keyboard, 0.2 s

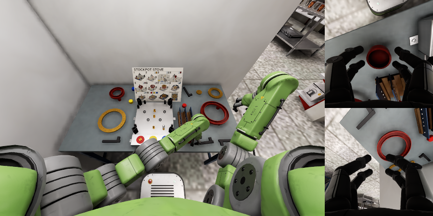R 447 522 352, 15 96 23, -83 0 56, 30, tips 18 -23 146, 18 23 147, -18 23 147, -18 -23 147. L 196 779 273, 0 100 0, -94 0 35, 66, tips 18 41 147, 18 -41 147, -18 -41 147, -18 41 147. Base. Head 0 55. Camera 830, 0 82 57, 100 0 0

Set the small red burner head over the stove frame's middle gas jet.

L> x18 thumb 0 -12 0 index 0 11 0 middle 0 11 0 ring 0 -11 0
